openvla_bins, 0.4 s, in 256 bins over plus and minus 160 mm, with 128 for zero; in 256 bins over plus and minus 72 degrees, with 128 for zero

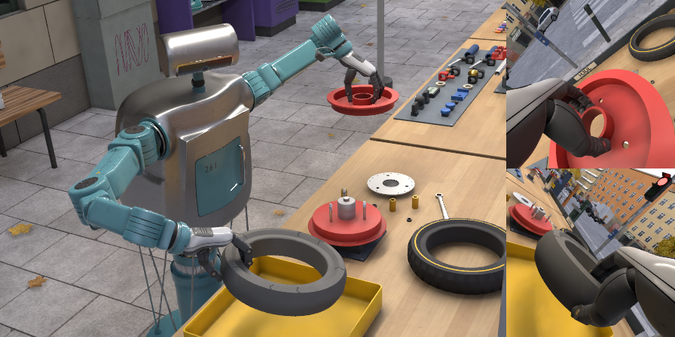R -43 208 1469, 41 77 49, 88 -48 3, 41, tips 15 15 124, 20 72 126, 5 71 126. L 316 -204 2039, 7 89 44, -95 -8 31, 50, tips 16 -13 125, 22 -78 125, 4 -79 126. Base. Camera 1020, -8 -90 -44

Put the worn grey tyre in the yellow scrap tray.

129 144 135 128 129 126 70 128 128 128 128 128 128 128 128 128 128 128 128 128 128 128 95 128 128 128 127 127 128 128 128 128 128 128 128
